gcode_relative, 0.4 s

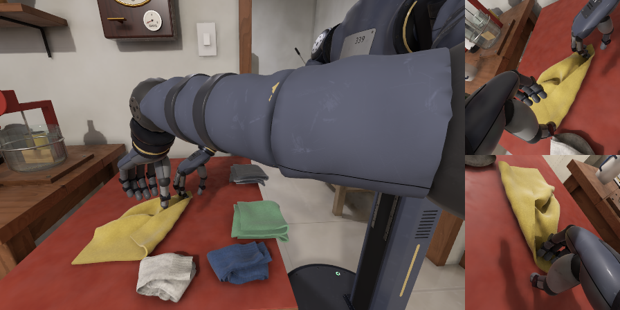R 539 -44 816, 4 1 -100, 88 47 4, 30, tips 15 24 124, 21 69 126, 4 70 125, -13 68 122, -28 70 110. L 570 159 930, -1 0 -100, -67 74 1, 43, tips 15 -18 124, 21 -76 125, 4 -76 125, -13 -77 122, -28 -79 109. Base. Camera 417 548 1161, -1 -94 -35, -100 2 -3

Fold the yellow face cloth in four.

T1 G91 G1 X3.8 Y1.9 Z-0.2 A0.0 B0.0 C0.0 S21.6
T1 M100 (thumb) 0.0 0.9 0.6
T1 M100 (index) 0.0 -2.3 -0.3
T1 M100 (middle) 0.1 -2.4 0.2
T2 G91 G1 X0.0 Y0.0 Z0.0 A0.0 B0.0 C0.0 S43.2
